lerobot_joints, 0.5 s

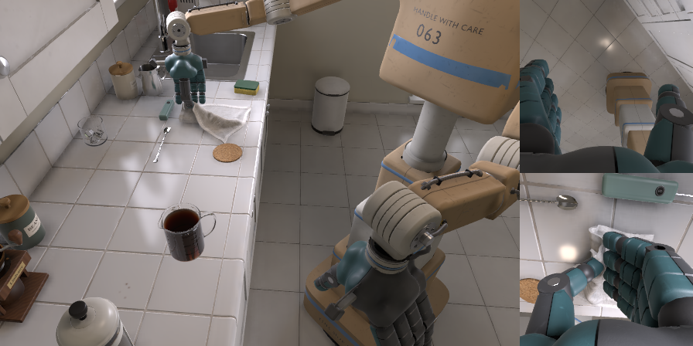R joints 18 59 51 56 -86 102, 418 -713 92, -1 0 -100, -64 -77 1, 0, tips 0 -18 181, 43 6 183, 14 6 183, -14 6 183, -43 5 183. L joints 50 14 60 16 -108 98, 653 241 181, 0 0 -100, 0 -100 0, 156, tips 0 97 180, 43 -93 183, 14 -93 183, -14 -93 183, -43 -93 183. Torso joints 742. Camera 999 372 817, -48 -57 -67, -76 65 0
{"right_j1.pos": 18.0, "right_j2.pos": 58.7, "right_j3.pos": 51.0, "right_j4.pos": 55.6, "right_j5.pos": -86.1, "right_j6.pos": 102.4, "right_grip.pos": 0, "right_thumb_x.pos": 0.0, "right_thumb_y.pos": -18.3, "right_thumb_z.pos": 180.8, "right_index_x.pos": 42.7, "right_index_y.pos": 5.5, "right_index_z.pos": 183.2, "right_middle_x.pos": 14.2, "right_middle_y.pos": 5.6, "right_middle_z.pos": 183.3, "right_ring_x.pos": -14.2, "right_ring_y.pos": 5.5, "right_ring_z.pos": 183.2, "right_little_x.pos": -42.7, "right_little_y.pos": 5.5, "right_little_z.pos": 183.2, "left_j1.pos": 50.4, "left_j2.pos": 13.8, "left_j3.pos": 59.7, "left_j4.pos": 15.9, "left_j5.pos": -108.4, "left_j6.pos": 97.9, "left_grip.pos": 100, "left_thumb_x.pos": 0.0, "left_thumb_y.pos": 96.6, "left_thumb_z.pos": 180.2, "left_index_x.pos": 42.7, "left_index_y.pos": -93.4, "left_index_z.pos": 183.4, "left_middle_x.pos": 14.2, "left_middle_y.pos": -93.4, "left_middle_z.pos": 183.4, "left_ring_x.pos": -14.2, "left_ring_y.pos": -93.4, "left_ring_z.pos": 183.4, "left_little_x.pos": -42.7, "left_little_y.pos": -93.4, "left_little_z.pos": 183.4, "t1.pos": 742.4}

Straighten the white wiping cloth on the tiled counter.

{"right_j1.pos": 18.5, "right_j2.pos": 58.4, "right_j3.pos": 48.7, "right_j4.pos": 55.2, "right_j5.pos": -85.0, "right_j6.pos": 100.8, "right_grip.pos": 0, "right_thumb_x.pos": 0.0, "right_thumb_y.pos": 7.4, "right_thumb_z.pos": 168.6, "right_index_x.pos": 42.7, "right_index_y.pos": -4.2, "right_index_z.pos": 179.1, "right_middle_x.pos": 14.2, "right_middle_y.pos": -4.2, "right_middle_z.pos": 179.1, "right_ring_x.pos": -14.2, "right_ring_y.pos": -4.2, "right_ring_z.pos": 179.1, "right_little_x.pos": -42.7, "right_little_y.pos": -4.2, "right_little_z.pos": 179.1, "left_j1.pos": 50.4, "left_j2.pos": 13.8, "left_j3.pos": 59.7, "left_j4.pos": 15.9, "left_j5.pos": -108.5, "left_j6.pos": 97.9, "left_grip.pos": 100, "left_thumb_x.pos": 0.0, "left_thumb_y.pos": 96.6, "left_thumb_z.pos": 180.2, "left_index_x.pos": 42.7, "left_index_y.pos": -93.4, "left_index_z.pos": 183.4, "left_middle_x.pos": 14.2, "left_middle_y.pos": -93.4, "left_middle_z.pos": 183.4, "left_ring_x.pos": -14.2, "left_ring_y.pos": -93.4, "left_ring_z.pos": 183.4, "left_little_x.pos": -42.7, "left_little_y.pos": -93.4, "left_little_z.pos": 183.4, "t1.pos": 742.4}
